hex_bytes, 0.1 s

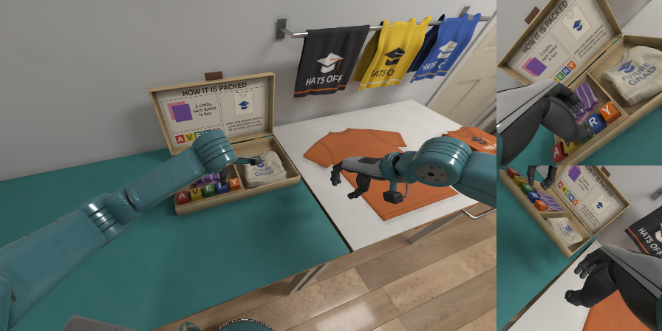R 271 429 317, 0 100 1, -48 -1 88, 37, tips 15 21 124, 21 73 125, 4 73 125. L -83 437 368, 0 100 0, 33 0 -95, 39, tips 15 -20 124, 21 -74 125, 4 -74 125. Base. Head 10 47. Camera 1327, 0 73 69, 100 0 0

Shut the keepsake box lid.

8008008008008008009D58008008008008008008008008007A17F580980080080097E80080080080080080080080080082E7A6803800800
